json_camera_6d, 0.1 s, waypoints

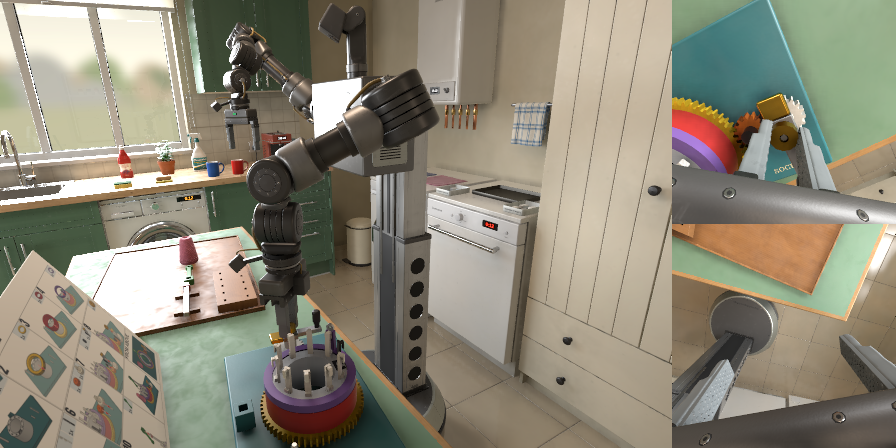R -314 -267 1312, 4 95 30, -82 -14 55, 110. L -91 195 733, 4 95 30, 29 -30 91, 25. Base. Camera 482, -4 -95 -31
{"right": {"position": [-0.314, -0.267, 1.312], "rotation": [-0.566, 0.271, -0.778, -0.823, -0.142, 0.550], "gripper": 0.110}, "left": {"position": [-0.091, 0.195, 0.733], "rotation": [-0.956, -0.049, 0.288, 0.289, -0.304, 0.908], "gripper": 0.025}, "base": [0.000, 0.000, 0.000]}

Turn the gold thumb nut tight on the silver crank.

{"right": {"position": [-0.314, -0.267, 1.311], "rotation": [-0.576, 0.271, -0.771, -0.816, -0.142, 0.560], "gripper": 0.110}, "left": {"position": [-0.091, 0.195, 0.733], "rotation": [-0.955, -0.051, 0.292, 0.293, -0.303, 0.907], "gripper": 0.021}, "base": [0.000, 0.000, 0.000]}
